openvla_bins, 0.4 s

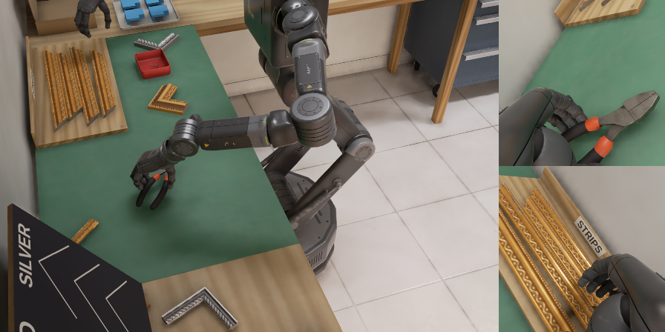R -507 -458 1900, 0 73 68, -72 47 -50, 61, tips 15 9 124, 21 85 125, 4 85 125, -13 85 122, -28 87 109. L -244 42 1517, 0 73 69, 95 21 -22, 52, tips 15 -12 124, 22 -78 125, 4 -81 125, -12 -83 121, -28 -75 109. Base. Camera 1109, 0 -73 -69

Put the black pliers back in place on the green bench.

128 128 128 128 128 128 161 128 128 128 128 128 128 128 128 128 128 128 128 128 128 128 128 141 140 128 128 128 100 128 128 128 128 128 128 128 128 128 128 128 128 128 128 128 128 128 128
